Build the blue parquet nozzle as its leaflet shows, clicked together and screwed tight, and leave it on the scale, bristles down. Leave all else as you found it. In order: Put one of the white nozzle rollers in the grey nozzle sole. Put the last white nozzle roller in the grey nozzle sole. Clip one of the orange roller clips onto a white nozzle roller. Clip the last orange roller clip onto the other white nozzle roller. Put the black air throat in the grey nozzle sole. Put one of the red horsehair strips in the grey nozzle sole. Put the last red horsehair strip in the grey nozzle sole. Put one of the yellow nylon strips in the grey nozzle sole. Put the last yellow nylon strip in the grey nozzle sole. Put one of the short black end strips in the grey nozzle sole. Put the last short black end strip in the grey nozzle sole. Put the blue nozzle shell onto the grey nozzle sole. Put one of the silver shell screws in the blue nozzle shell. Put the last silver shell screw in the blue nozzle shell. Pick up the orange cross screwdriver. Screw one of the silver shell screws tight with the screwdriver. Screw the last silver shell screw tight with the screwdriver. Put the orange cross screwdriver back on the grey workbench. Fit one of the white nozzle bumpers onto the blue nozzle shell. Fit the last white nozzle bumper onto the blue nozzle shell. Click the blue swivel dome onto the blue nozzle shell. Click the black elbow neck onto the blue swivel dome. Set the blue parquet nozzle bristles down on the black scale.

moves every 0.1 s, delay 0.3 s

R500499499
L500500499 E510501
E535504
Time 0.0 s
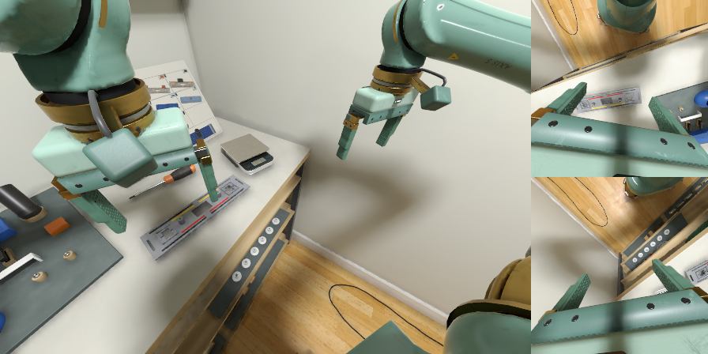C544 R554557334499600500410499456110e616521301 L467552287500600500410500456110e406496248 E475544

L500499499 E566508
R500500500 E589511
E592511
E572508
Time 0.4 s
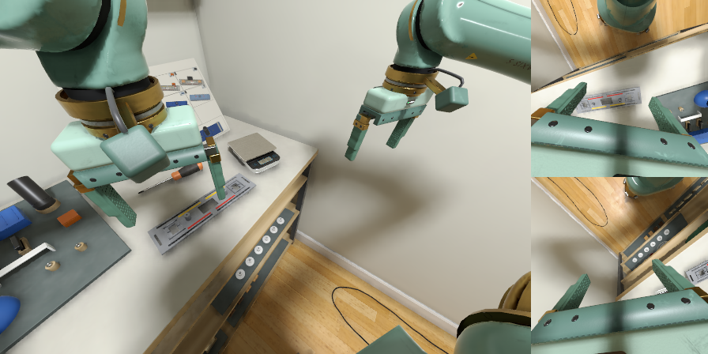C544 R565557328499600500406499467110e623520287 L473551291500600500406500467110e409496259 E482544

hold
hold
hold
hold
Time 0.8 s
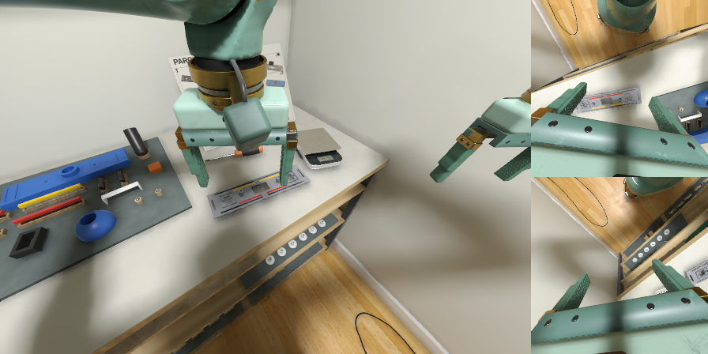C547 R594556302499600501400499499110e635520245 L495550297500600500400500499110e423495288 E501547

hold
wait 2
R500488499500500500460 L500489499500500500460
R499481501500500500460e498495504 L497480500500500500460
R495494508500500500460 L480480502500500500460
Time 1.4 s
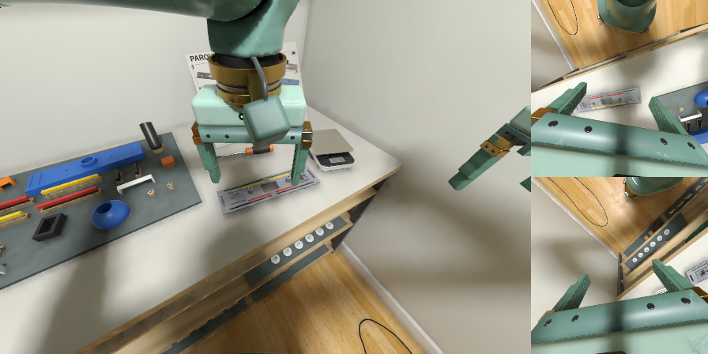C547 R595556300499600501400499501110e636520242 L496550297500600500400500501110e424495289 E502547

R491517515500500499470 L461487506500500500466
R492530513500500499500 L448494509
R496532505 L444498509
R500521500 L443500507
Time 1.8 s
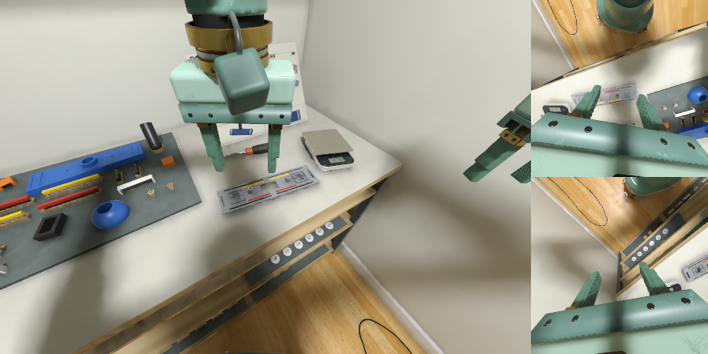C547 R593555304500600500400500502040e634518247 L488543299500600500400500501039e417493285 E502547

R500507499500500500500 L442502508
L441504509e457521479
L441504509
L442506509
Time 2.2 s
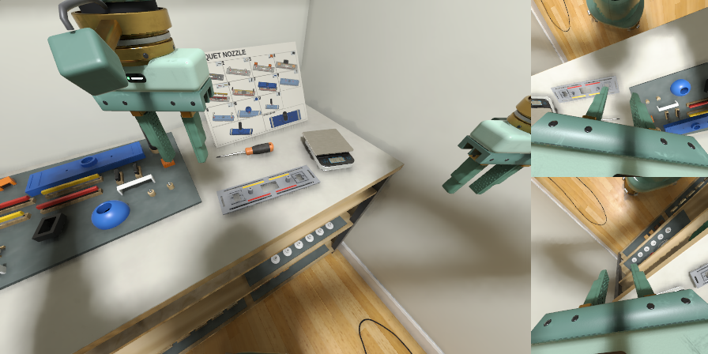C547 R593564305500600500400500502040e634522248 L467543301501600500400501501040e401497280 E502547

L443508508
L443512508
L444516509
L447523509
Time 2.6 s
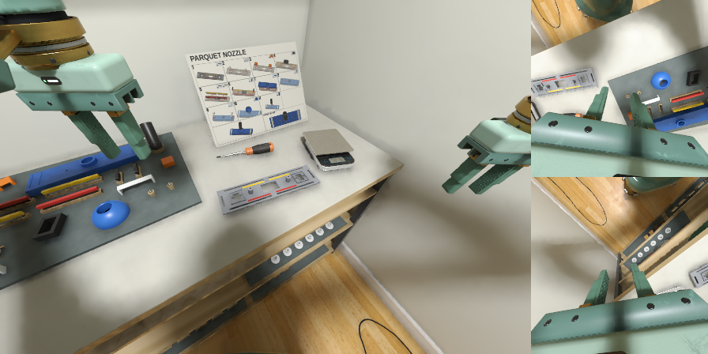C547 R593564305500600500400500502040e635522248 L440546305501600500400501502040e381509266 E502547

L453528507
L466532505
L481531503
R501500500 L492520501
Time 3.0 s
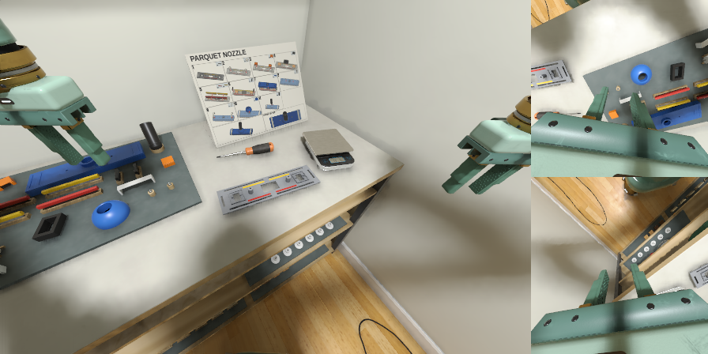C547 R593564305500600500400500502040e635522248 L418555308501600500400501502040e371520256 E502547

hold
hold
hold
L488500495501498500494
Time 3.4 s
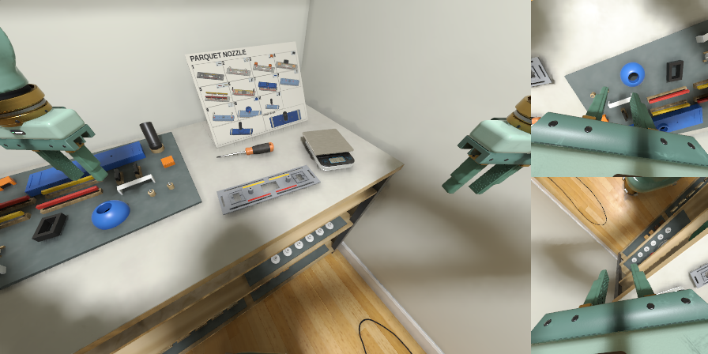C547 R593564305500600500400500502040e635522248 L413564309500600499400500502040e369525254 E502547

L475500488500496500500
L460499481500493500500
L450500477500491500500
L444501474500489500500
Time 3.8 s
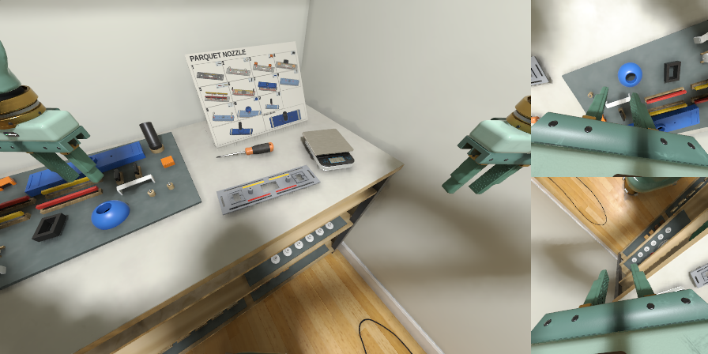C547 R593564305500600500400500502040e634522247 L409564307500600500400500500040e368526252 E502547

L443502473499487501500
L443503474499486501500
L443505474500486501500
Re499500500 L443508474500486501500e500510465
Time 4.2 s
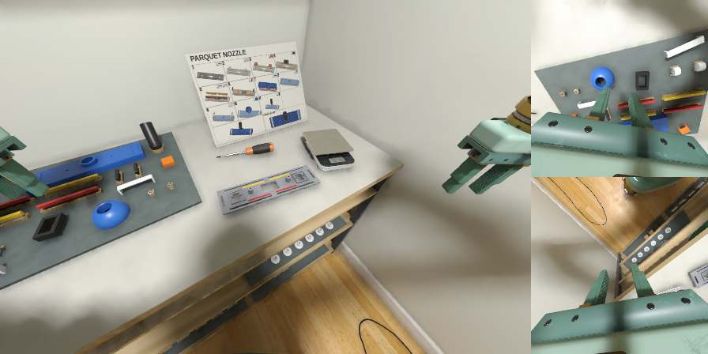C547 R593564305500600500400500502040e635522248 L386565296501600500401501483034e363536232 E502547

L443511474499486501500e502502467
Re499497499 L444515474499487501500e503498470
L447519476500488501500e503500475
Re501503500 L455525480500489501500
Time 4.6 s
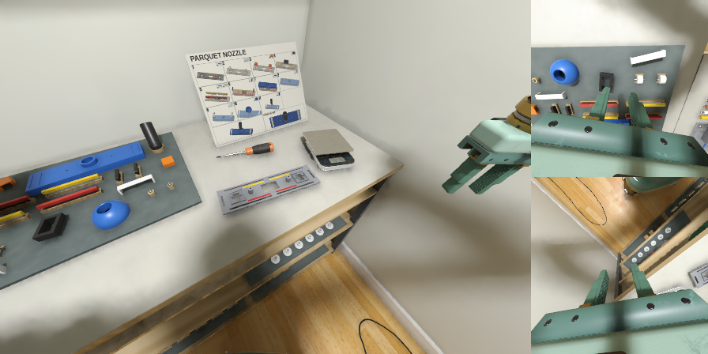C547 R593564306500600500400500502040e635522248 L362568285501600500407501464034e363542218 E502547

L466528485500492501500
L479529490500494501500
L490526496
L496518499
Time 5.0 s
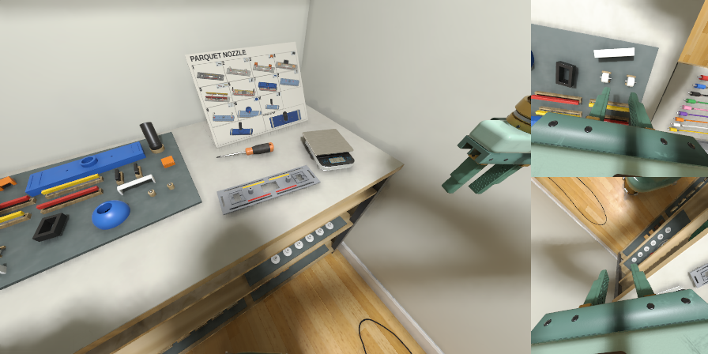C547 R593564305500600500400500502040e635522248 L344578275501600500413500450034e365543209 E502547

L499510499501499500500
L500504499
hold
hold
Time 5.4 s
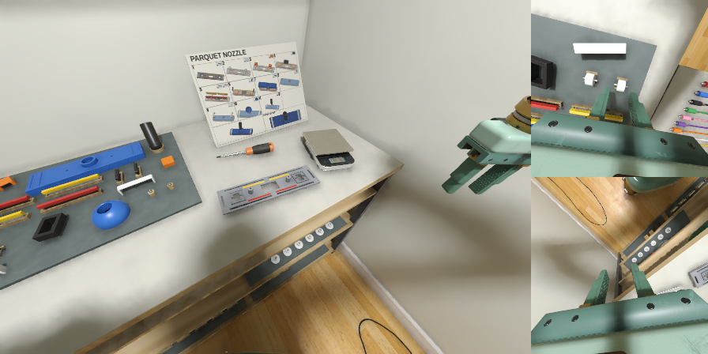C547 R593564305500600500400500502040e635522248 L341586274500600500415500447034e365546208 E502547

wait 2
L499507499
L498514499500500501500
L498517499e500507499
Re500501501 L499515500e501508500
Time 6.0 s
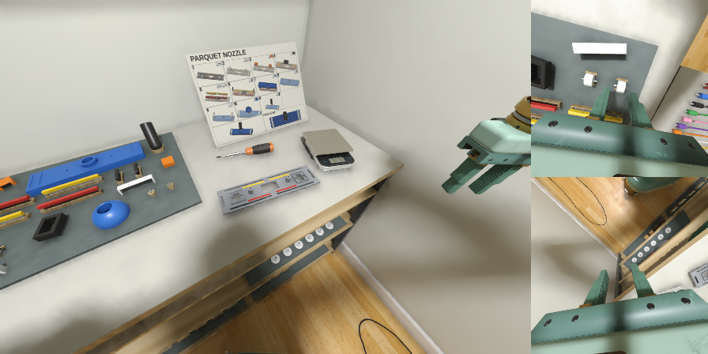C547 R593564305500600500400500502040e635522248 L341587274500600500415501447034e365546207 E502547

L499510500
L500503499500500500500
hold
L500499500
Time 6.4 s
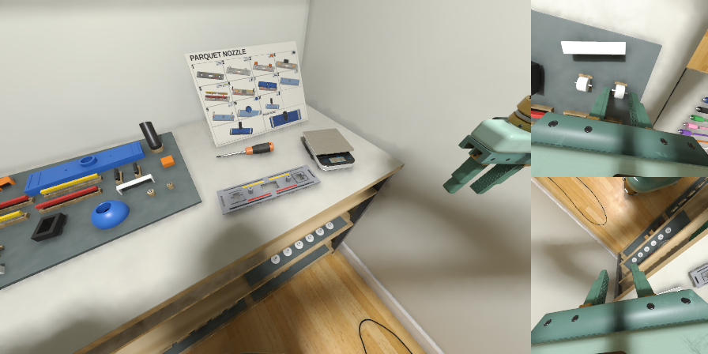C547 R593564305500600500400500501040e635522247 L340594274500600500415500447034e366548206 E502547

L500499500500500500474
hold
hold
hold
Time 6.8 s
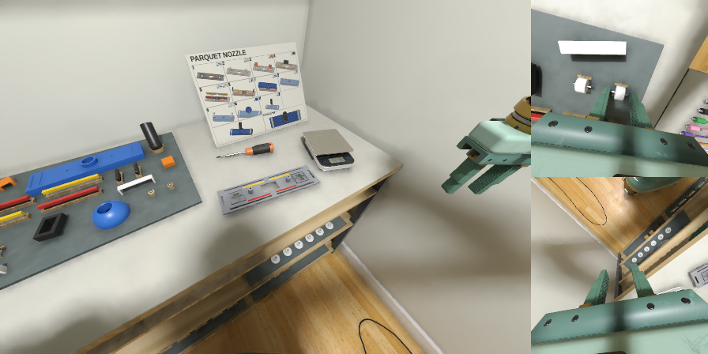C547 R593564305500600500400500502040e635522248 L340594274500600500415500447028e366549207 E502547

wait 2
L500490499
L502480500500502500500
L513472504500509500500
L526469508500517500500
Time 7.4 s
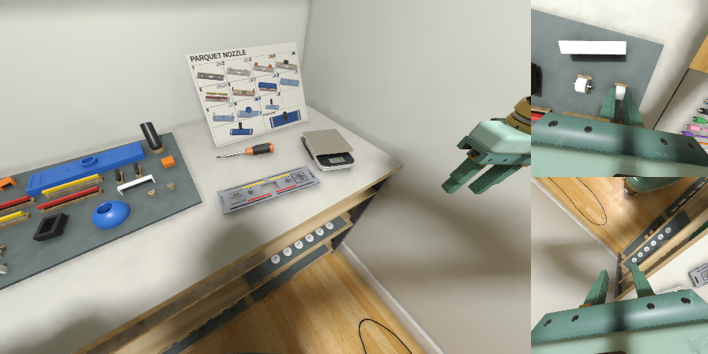C547 R593564305500600500400500502040e635522248 L340594274500600500415500447015e366548207 E502547

L540473512499525500500e498493508
L551480516499529500500e497495513
L555488518499532499500e496497517
L555492517499533499500
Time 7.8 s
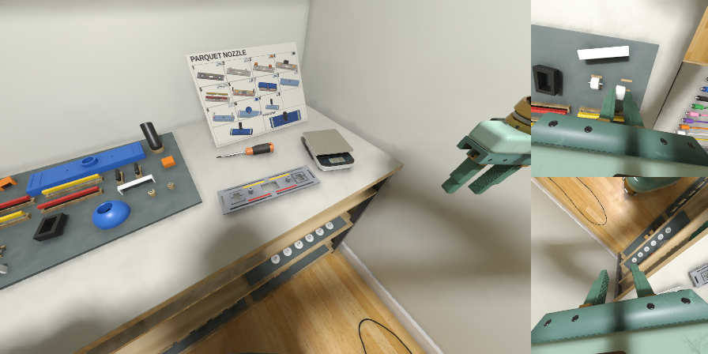C547 R593564305500600500400500502040e635522248 L348582276499600501408499462015e365544209 E502547

L553495516500534499500
L551497515500534499500
L549499515500534499500
L547500515500533499500
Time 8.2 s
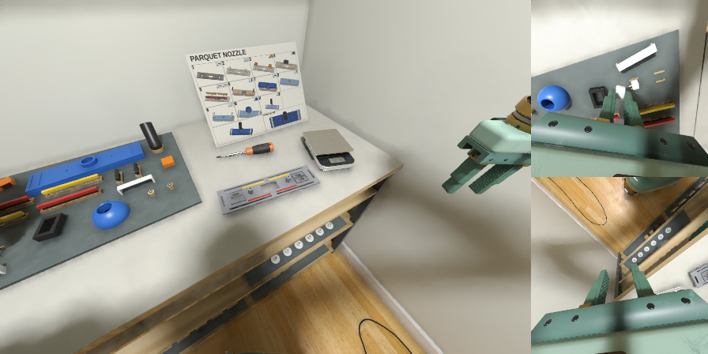C547 R593564305500600500400500502040e635522248 L367577283499600500400499501015e364543214 E502547

L546500514500533500500
L546500514500534500500
L545500514500534499500
L544500514500533499500
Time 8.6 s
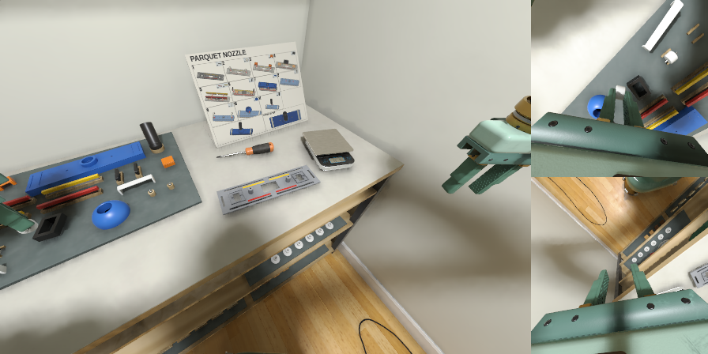C547 R593564305500600500400500502040e635522248 L390577291499600500415500553015e363538228 E502547

L544500513500533499500
L544500513500534499500e510486538
L544500514500534499500
L544499514501533500500
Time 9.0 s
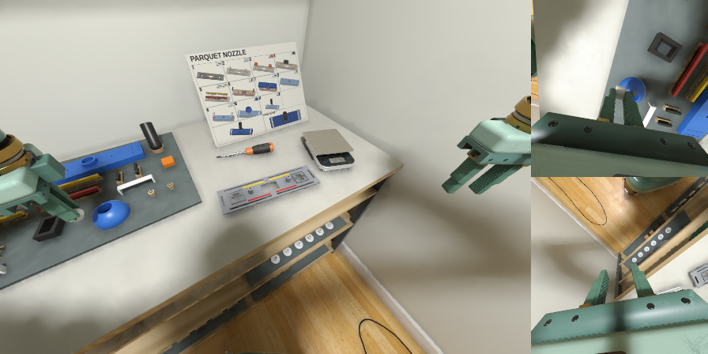C547 R593564305500600500400500502040e635522248 L408577298499600500451500587015e365534244 E502547

L545500514500533500500
L546499514500534499500
L547499515500534499500
L548500515501533499500
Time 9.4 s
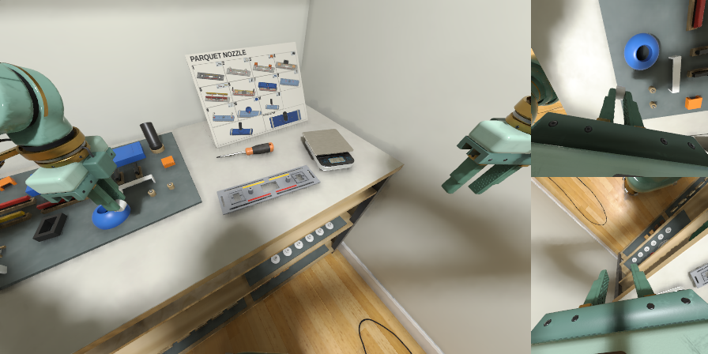C547 R593564305500600500400500502040e635522248 L427577304499600500497500600015e372529262 E502547

L550501516501533499500
L552501517500533499500
L554502517500533499500
L555505517501532499500
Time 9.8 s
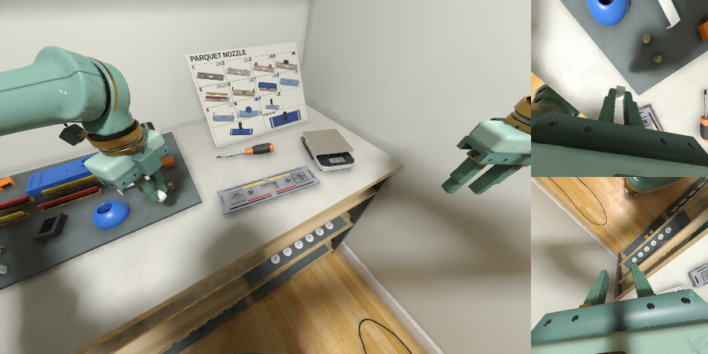C547 R593564305500600500400500502040e635522248 L446577311499600499545501589015e385528280 E502547

L551509516501528499500
L544512514501523499500
L531516510501517499500
L519518506501512499500
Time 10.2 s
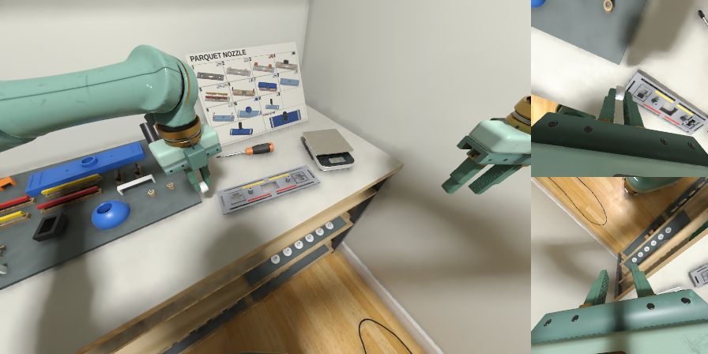C547 R593564305500600500400500502040e635522248 L469579318499600499580501559015e404531295 E502547

L509515503501506500500
L503509501501502500500
L500504500
L499501500
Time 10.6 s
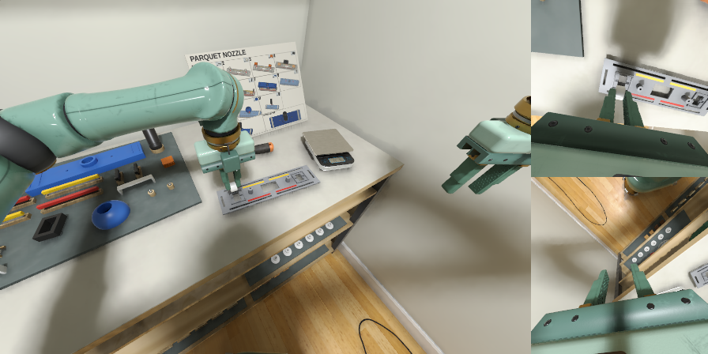C547 R593564305500600500400500502040e635522248 L480586322500600499592501540015e413538299 E502547

hold
hold
hold
hold
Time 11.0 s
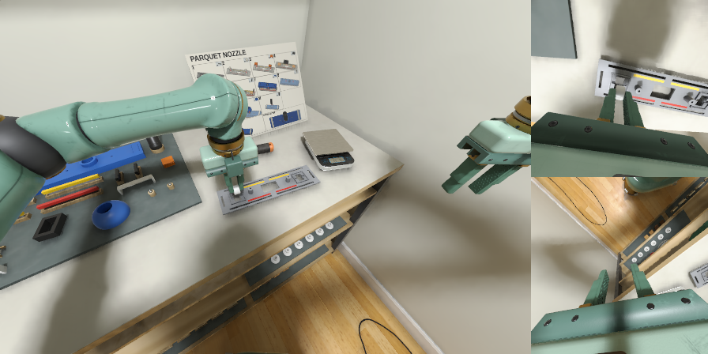C547 R593564305500600500400500502040e635522248 L481587323500600500592500539015e413539299 E502547

hold
L500499499
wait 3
L499500500
L498502501
L498503501
L499503501
L499503500
L500505499
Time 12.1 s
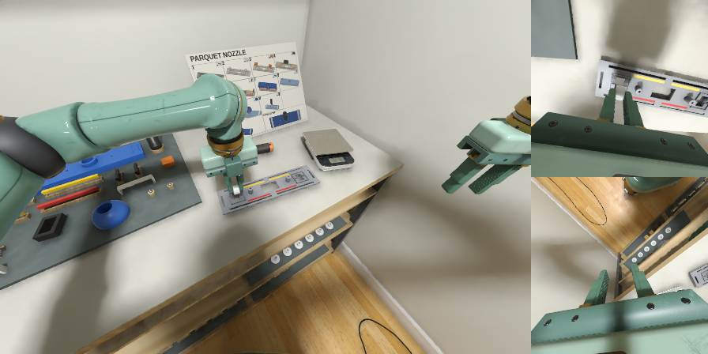C547 R593564305500600500400500502040e635522248 L480588323500600500592500539015e412539299 E502547

L500507499
L500507500
L500507500
L500508499
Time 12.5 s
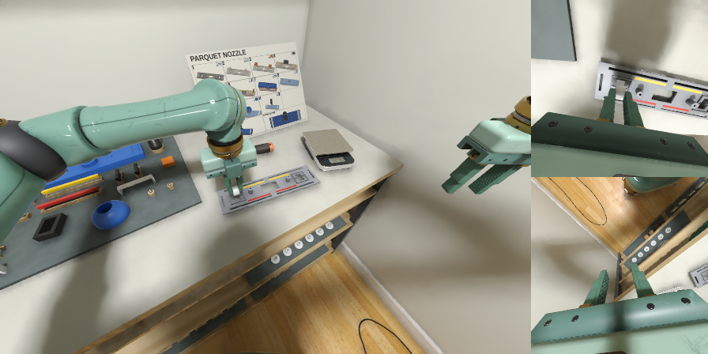C547 R593564305500600500400500502040e635522248 L480590323500600500592500539015e412541299 E502547

L500509499
L499508500
L499505500
L500503499
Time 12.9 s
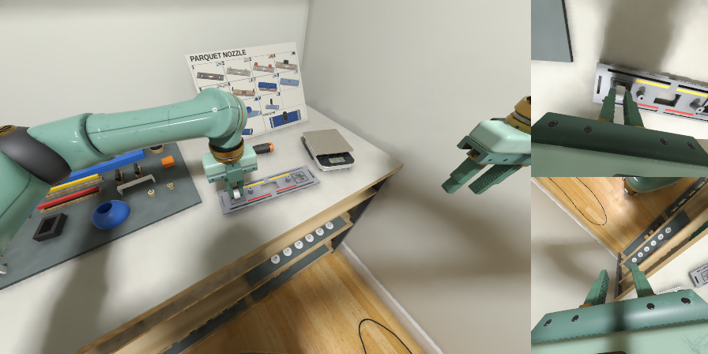C547 R593564305500600500400500502040e635522248 L480594323500600500592500539015e412544299 E502547

hold
hold
hold
hold
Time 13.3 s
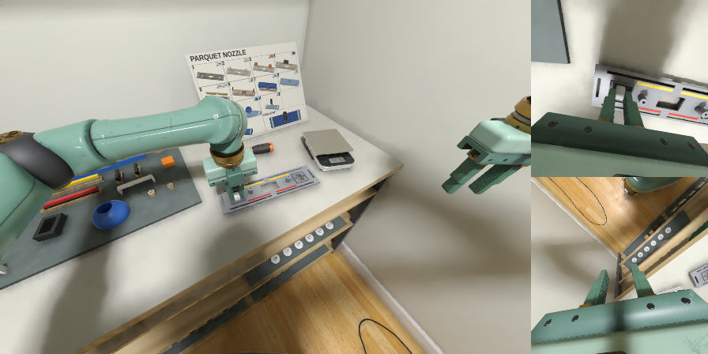C547 R593564305500600500400500502040e635522248 L480596323500600500592500539015e412545298 E502547

hold
L500500500500500500511
hold
hold
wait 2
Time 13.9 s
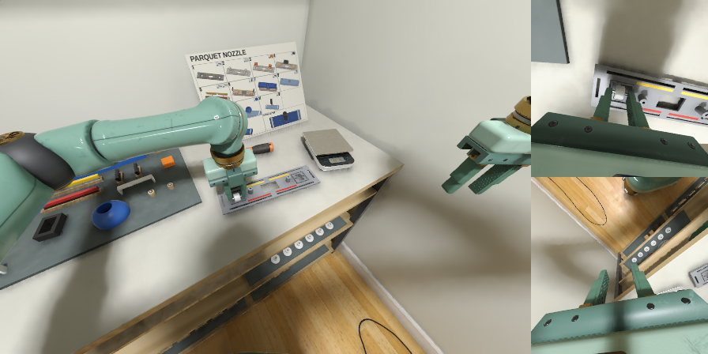C547 R593564305500600500400500502040e635522248 L480596323500600500592500539026e412545298 E502547

hold
hold
L500488499500500500508
L497476498
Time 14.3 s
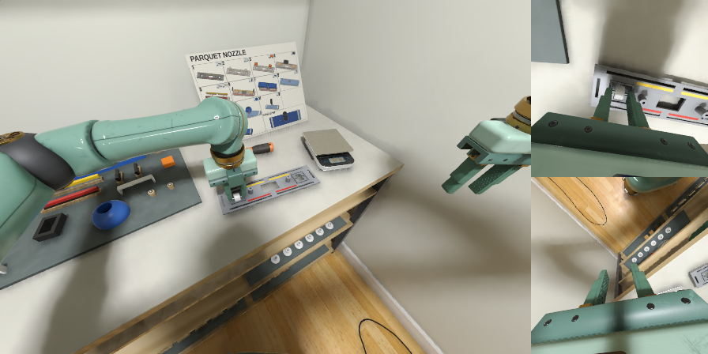C547 R593564305500600500400500502040e635522248 L480596323500600500592500539026e412545298 E502547

L484467495500499500500
L469466490
R499499499 L456473486500499500500
L447483484500498501500
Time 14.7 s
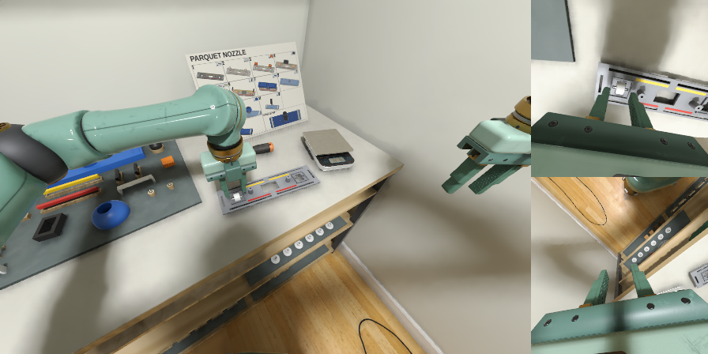C547 R593564305500600500400500502040e634522248 L477588322500600500592500540034e410539298 E502547

L443490483
L442494482499498500500
L441497482499498500500
L441499482499498501500
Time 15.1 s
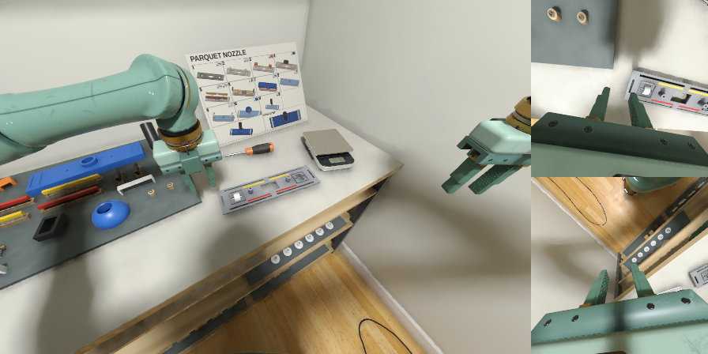C547 R593564305500600500400500502040e635522248 L457579316500600501591500542034e392534286 E502547

L442499482499498501500
L442500482499498501500
L441500482500498500500
L441500482500498500500
